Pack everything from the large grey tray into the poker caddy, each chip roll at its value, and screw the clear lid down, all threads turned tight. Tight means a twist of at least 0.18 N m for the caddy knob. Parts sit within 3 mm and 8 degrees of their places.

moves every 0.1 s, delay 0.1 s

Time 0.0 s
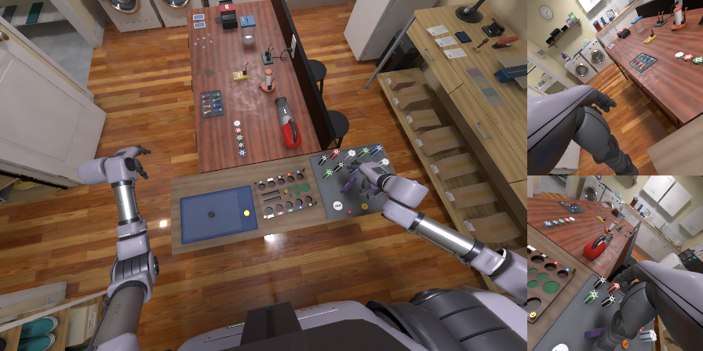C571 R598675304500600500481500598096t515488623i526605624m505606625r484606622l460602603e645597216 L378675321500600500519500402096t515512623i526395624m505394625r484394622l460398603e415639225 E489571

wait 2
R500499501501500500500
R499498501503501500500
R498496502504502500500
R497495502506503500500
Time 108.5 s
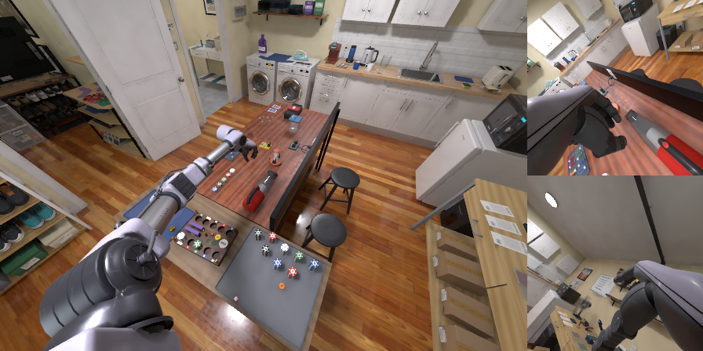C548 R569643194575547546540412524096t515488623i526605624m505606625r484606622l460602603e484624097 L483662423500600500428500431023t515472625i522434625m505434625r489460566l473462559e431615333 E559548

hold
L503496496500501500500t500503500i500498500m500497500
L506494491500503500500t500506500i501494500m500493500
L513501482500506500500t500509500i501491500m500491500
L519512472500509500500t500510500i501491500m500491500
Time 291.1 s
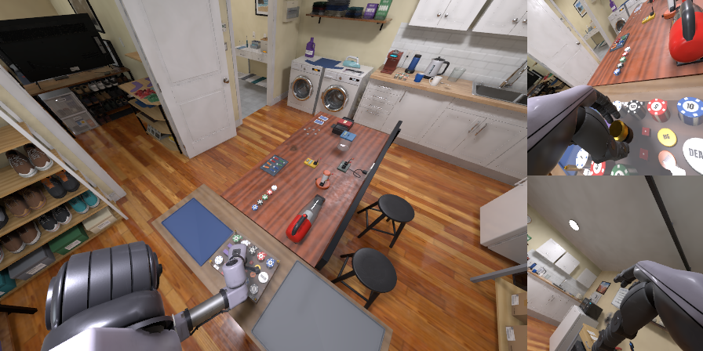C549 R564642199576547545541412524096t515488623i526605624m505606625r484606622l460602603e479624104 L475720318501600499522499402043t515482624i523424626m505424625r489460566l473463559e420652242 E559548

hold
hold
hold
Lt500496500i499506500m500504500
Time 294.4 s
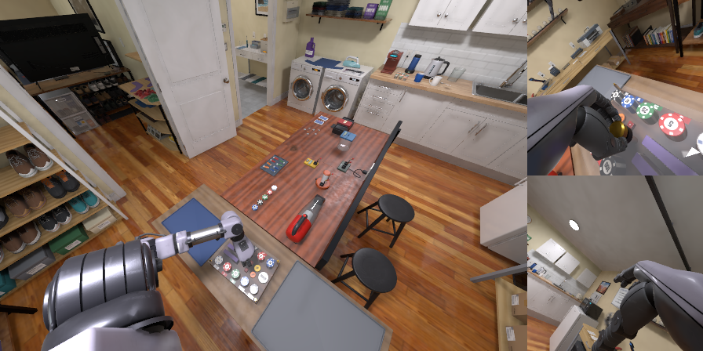C549 R564642199576547545541412524096t515488623i526605624m505606625r484606622l460602603e479624104 L475720317501600500470500595025t515474624i522435626m505434625r488458556l472461551e410646296 E559548

L501500500499530501500
L501500500499516501500
L501500500500505501500
hold
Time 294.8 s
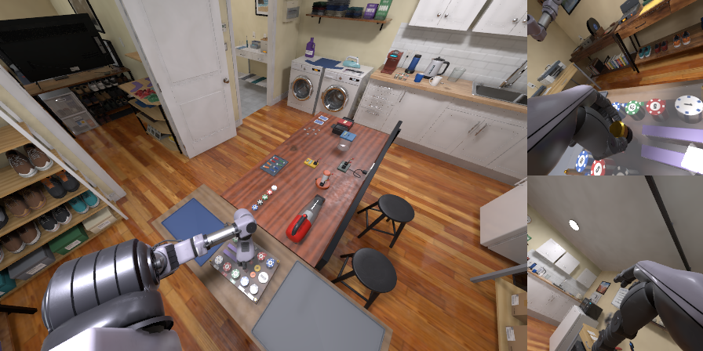C549 R564642199576547545541412524096t515488623i526605624m505606625r484606622l460602603e479624103 L475720317500600499498501600025t515474624i522435626m505434625r488458556l472461551e418650294 E559548

hold
Lt500491498i500505499m500503499
Lt500499500i500501500m500501500
Lt500501500i500499500m500499500
hold
Lt500501500i500499500m500499500
Li500499500m500499500
Lt500504500i500495500m500495500
L500500500500497500500t499508499i501489499m500492500r500501505l500501504
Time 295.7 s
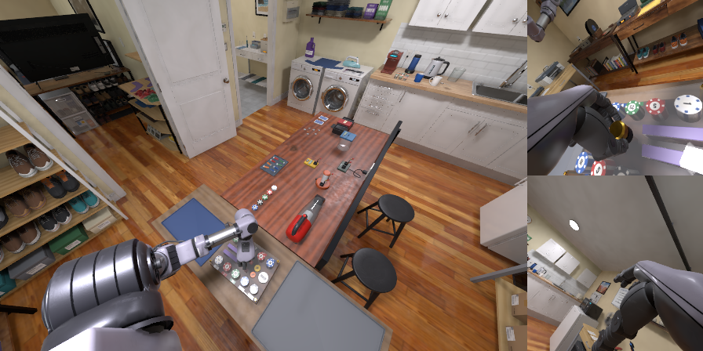C549 R564642199576547545541412524096t515488623i526605624m505606625r484606622l460602603e479624103 L475720317500600500498500600030t516477625i522432626m505432625r488458556l472461551e419650294 E559548

L500500500500485500500t499506500i501492499
L499500500500470500500t499502500i500496500m500496500r500501505l500501505
L499500500500458500500t500499500r500501505l500501505
L500500500500451500500i500501500r500501504
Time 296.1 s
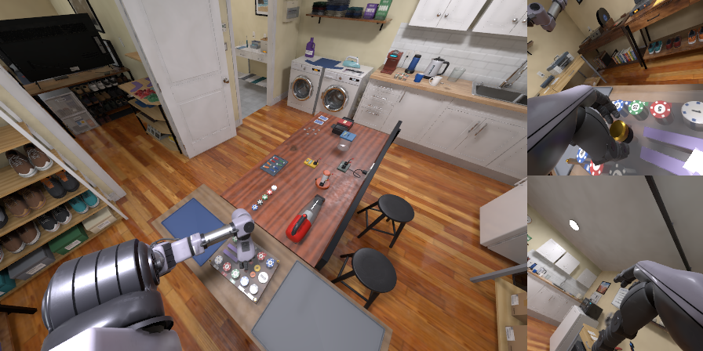C549 R564642199576547545541412524096t515488623i526605624m505606625r484606622l460602603e479624103 L475721317499600500462500593044t515483624i523423626m505425625r489460563l473462557e409645296 E559548

L500500499500448499500r500500503
L500500499500447499500
L500500499500448499500r500500501
L501500500501447499500
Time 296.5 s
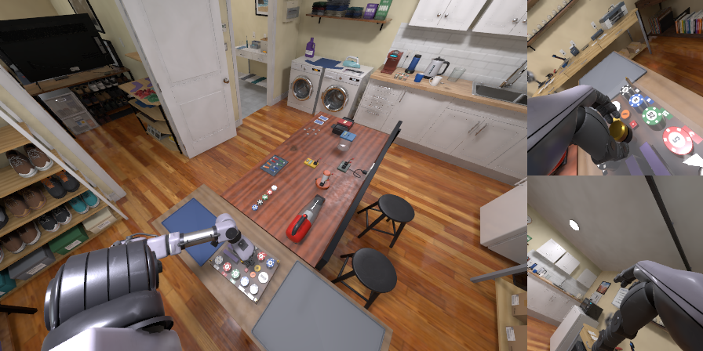C549 R564643199576547545541412524096t515488623i526605624m505606625r484606622l460602603e479624103 L475721317499600499415499552043t515482624i523424625m505424625r489460566l473463559e393637293 E559548

L500500499501448499500
L500499499501447499500
L500499499501447499500
L501499499502447499500
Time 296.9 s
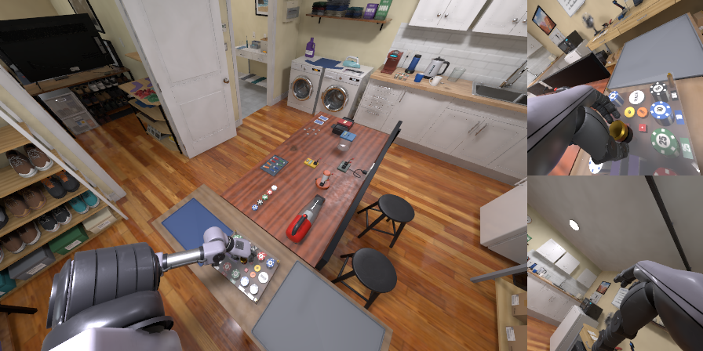C549 R564643199576547545541412524096t515488623i526605624m505606625r484606622l460602603e479624103 L475720318499600499402499481043t515482624i523424625m505424625r489460566l473463559e390640271 E559548

L501500500502448500500
L501500500501448500500
L501500500501447500500
L501500500502446500500
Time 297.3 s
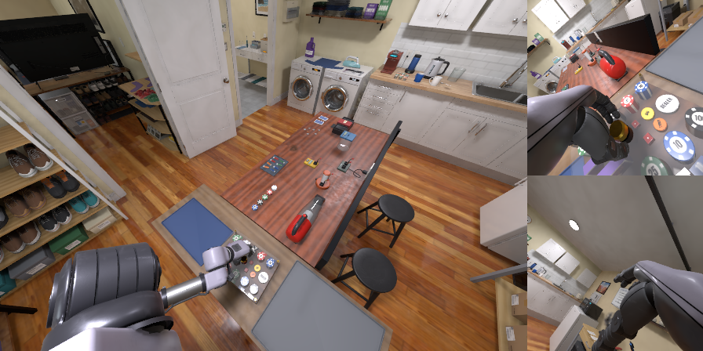C549 R564642199576547545541412524096t515488623i526605624m505606625r484606622l460602603e479624104 L475720318500600498439499420043t515482624i523424625m505424625r489460566l473463559e401646250 E559548

L500500500502446501500
L500500500501447501500
L500499500501454501500
L500499500501462501500
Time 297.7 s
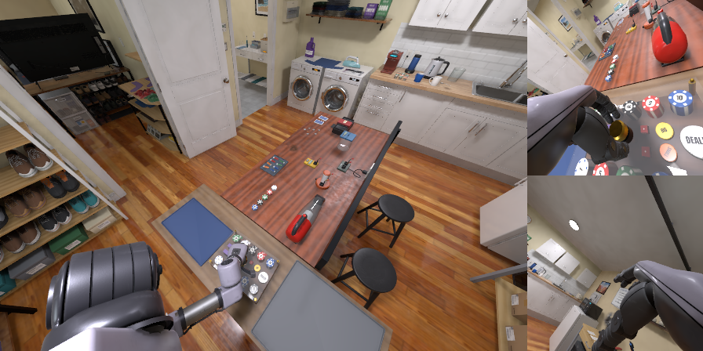C549 R564642199576547545541412524096t515488623i526605624m505606625r484606622l460602603e479624104 L475720318501600499508499400043t515482624i523424625m505424625r489460566l473463559e417651242 E559548

L500500500500477501500
L500500500500490501500
hold
hold
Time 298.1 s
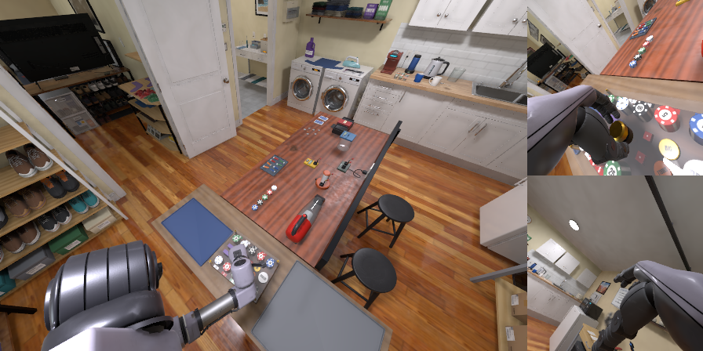C549 R564643199576547545541412524096t515488623i526605624m505606625r484606622l460602603e479624103 L475720318500600500535500406043t515482624i523424625m505424625r489460566l473463559e423653243 E559548

Lt500499500i500501500m500501500
Lt500495500i500504500m500505500
hold
Li500504500m500505500
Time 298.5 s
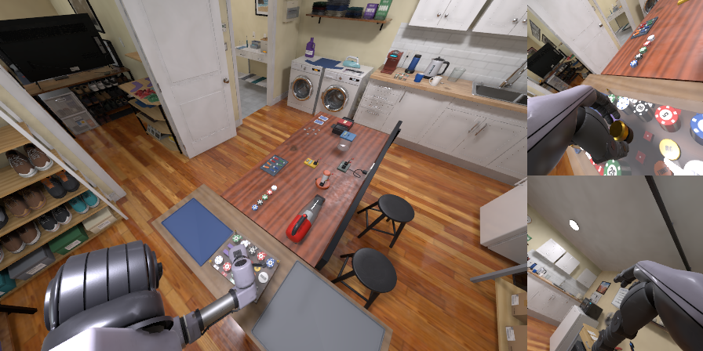C549 R564642199576547545541412524096t515488623i526605624m505606625r484606622l460602603e479624103 L475720318500600500535500406036t515479624i523427625m505428625r489460566l473463559e423653243 E559548

Lt500497500i500504500m500505500
Lt500497500i500504500m500505500
Lt500497500i500504500m500505500
Lt500496500i500504500m500502500
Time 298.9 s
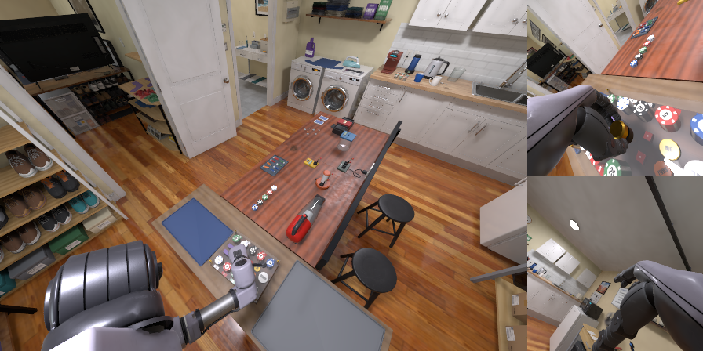C549 R564642199576547545541412524096t515488623i526605624m505606625r484606622l460602603e479624103 L475720318500600500535500406028t515476624i522432625m505433626r489460566l473463559e423653243 E559548

Lt500501500i500505500m500499500
Lt500495499i500502500m500503499
Lt501488497i500504498m500507497r500500497l500500498
Li500504498
L500500500500503500500t501488497i500506498m500507498r500500497l500500497
L501500500500515500500r500500497
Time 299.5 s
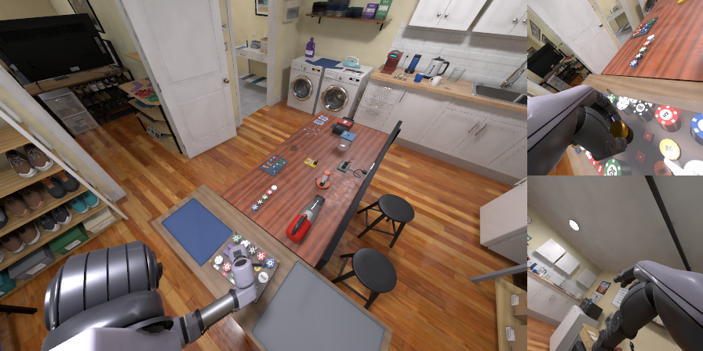C549 R564642199576547545541412524096t515488623i526605624m505606625r484606622l460602603e479624103 L475720318500600500532500405026t515474624i522433625m505434625r489460563l473463556e423653242 E559548

L501500500500530499500l500500498
L500500500500542499500r500500497l500500498
L500500500500549499500
L501500500500551500500t501488498r500499497l500499498
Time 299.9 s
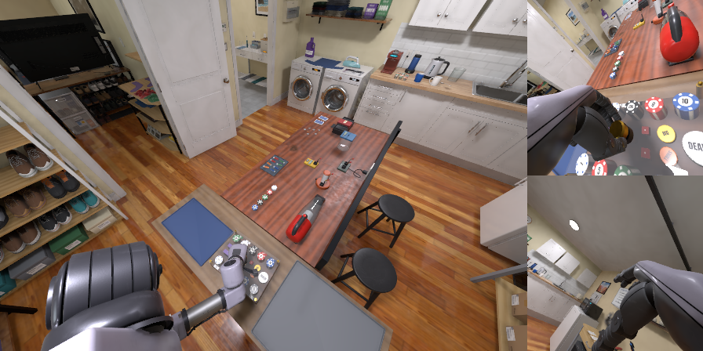C549 R564643199576547545541412524096t515488623i526605624m505606625r484606622l460602603e479624103 L475720318500600500481500402026t515474624i522433625m505435625r489460560l473463554e410649244 E559548

L501500500500551500500t501486497i499507499m500507498l500499498
L500500500499552499500t501484496i499508498m500508497r500499498l500499498
L500500500499552499500t502483495m500508497r500499498l500499498
L500500500500552499500
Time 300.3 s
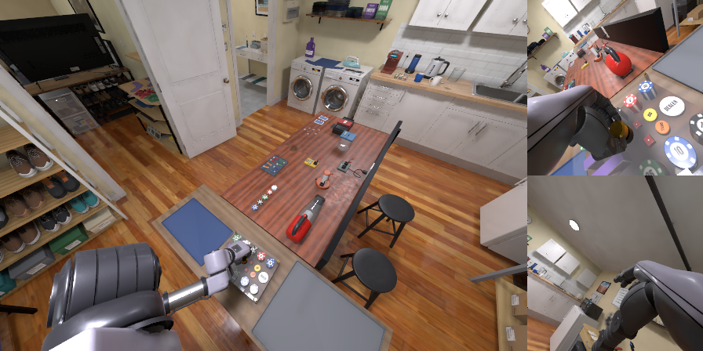C549 R564643199576547545541412524096t515488623i526605624m505606625r484606622l460602603e479624103 L475720318500600500420500440025t515474624i522434625m505435625r488459557l473461552e395643258 E559548

L500500500500552500500t502483496r500499499l500499499
L500500500499553500500
L500500499498552500500
L500500499498552500500
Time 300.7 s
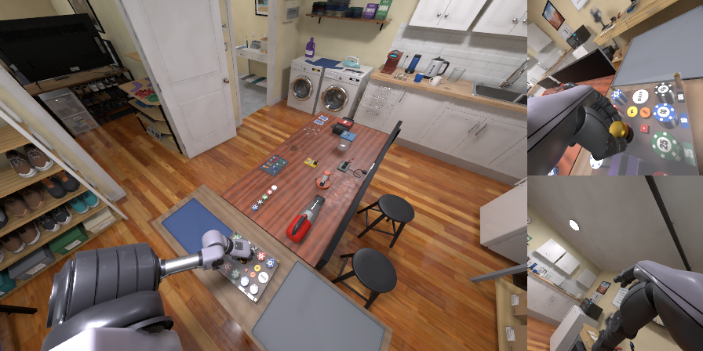C549 R564643199576547545541412524096t515488623i526605624m505606625r484606622l460602603e479624103 L475720317500600501400500509025t515474624i522433625m505435625r488458556l472460551e389637283 E559548

L500501499499552501500
L500500499499552501500
L500500499498552501500
L499501500498553501500
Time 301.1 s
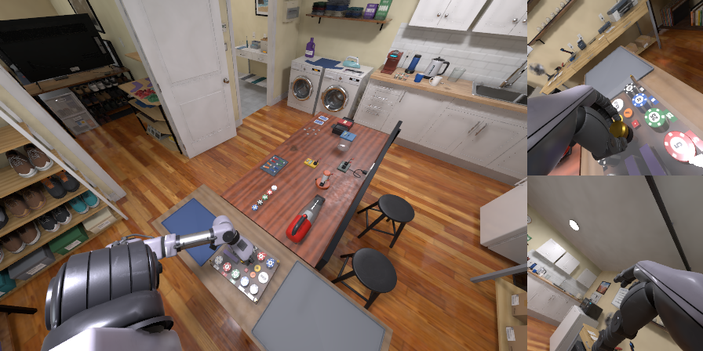C549 R564643199576547545541412524096t515488623i526605624m505606625r484606622l460602603e479624103 L475720317500600501432499573025t515474624i522434625m505435625r488458556l472460551e399640296 E559548

L499501500499551501500
L499500500499547501500
L499500500499538501500
L500500500499523502500
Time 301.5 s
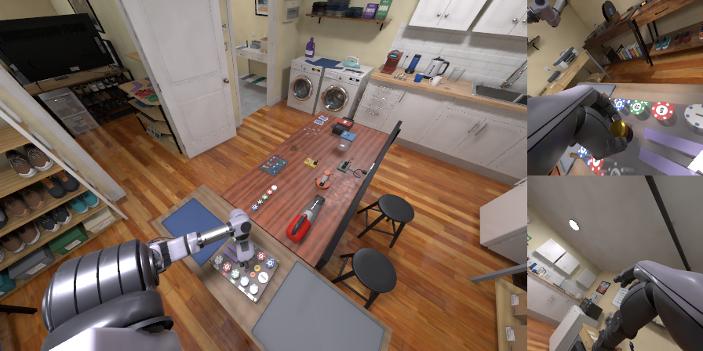C549 R564642199576547545541412524096t515488623i526605624m505606625r484606622l460602603e479624104 L475720317502600500494500600025t516474624i522433625m505435625r488458556l472460551e416648295 E559548

L500500499500509502500
hold
Lt500488497i500506499m500505498r500499500l500499500
Lt500491498i500504499m500504499
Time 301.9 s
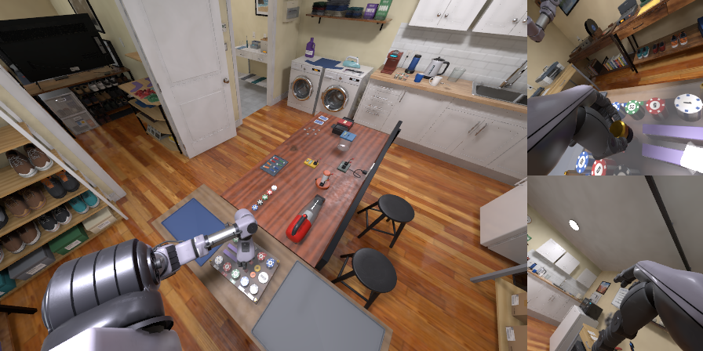C549 R564642199576547545541412524096t515488623i526605624m505606625r484606622l460602603e479624103 L475720317500600500498500600027t515476625i522433625m505435625r488457555l472460551e419650294 E559548

Lt500497500i500501500m500501500r500500499l500501500
Lt501500500i500499500m500499500r500501500l500501500
Lt500500499
L499501500t500500499i500499500m500499500
Li500499500m500499500
Lt500502500i500497500m500497500
Lt500506501i501493500m500491500r500501503l500501502
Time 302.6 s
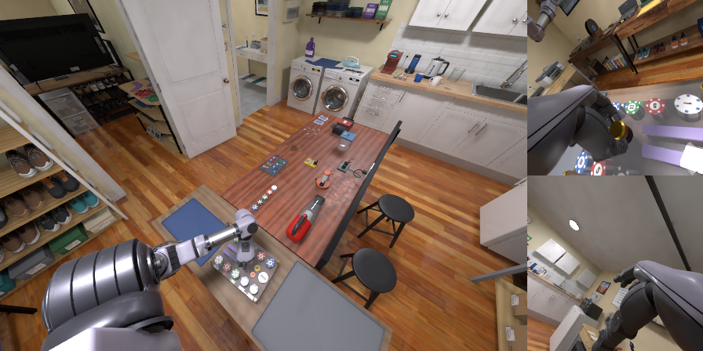C549 R564642199576547545541412524096t515488623i526605624m505606625r484606622l460602603e479624103 L475721317500600500498500600030t516477624i522431625m505433625r488458556l472461551e419650294 E559548

L500500500500498500500t500507501m500491500r500501505l500501504
L500500500500485500500t500504500m500494500r500502506l500501506
L500500500500470500500r500501506l500501505
L499500500500458500500t500499500r500501505l500501504
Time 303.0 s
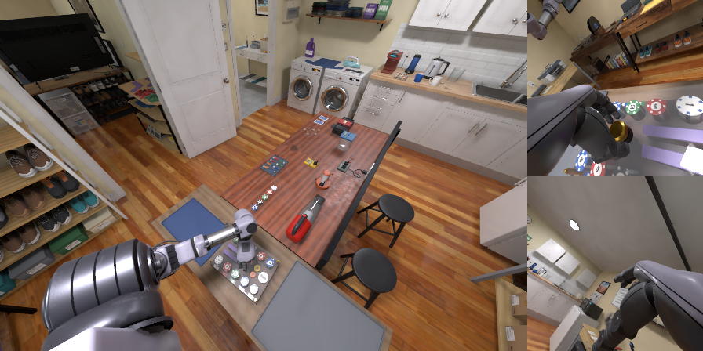C549 R564642199576547545541412524096t515488623i526605624m505606625r484606622l460602603e479624103 L475721317500600500485500599044t515483625i523425625m505424625r489460561l473462556e413647295 E559548

L501499500500450500500
L501499500500447499500r500500502
L500499500500447499500l500500501
L500500499500448499500
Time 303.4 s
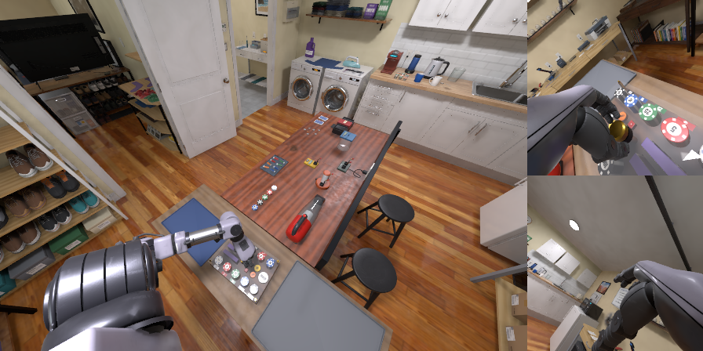C549 R564643199576547545541412524096t515488623i526605624m505606625r484606622l460602603e479624103 L475721317499600500425499566043t516482625i523425625m505424625r489460566l473463559e396638295 E559548

L501500499501448499500
L501500499501448498500
L501500499501448498500
L500500499501447499500
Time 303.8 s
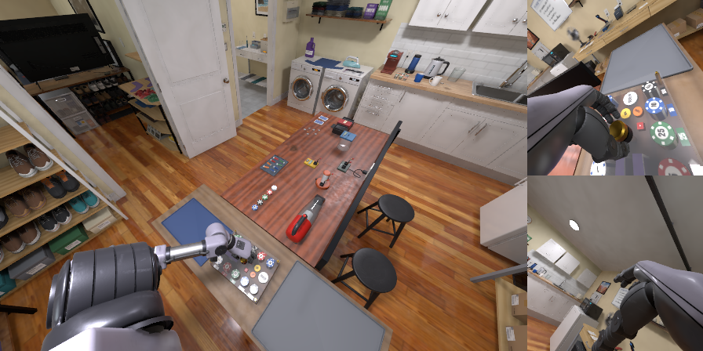C549 R564643199576547545541412524096t515488623i526605624m505606625r484606622l460602603e479624103 L475721318500600499401499490043t516482625i523425625m505424625r489460566l473463560e389638277 E559548

L501499499501448500500
L501499500501447500500
L501500500502447500500
L501500500502447500500
